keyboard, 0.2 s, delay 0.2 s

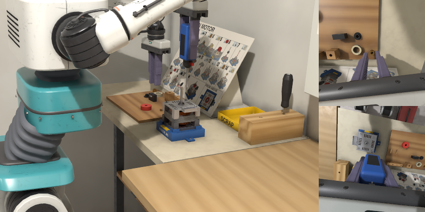R 95 332 1520, 0 100 0, -45 0 89, 42. L -5 521 1879, 0 100 0, -57 0 82, 23. Base. Camera 575, 1 31 95, 100 -2 0

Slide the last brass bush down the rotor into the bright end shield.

R> d42 f5 s15 x14 L> f10
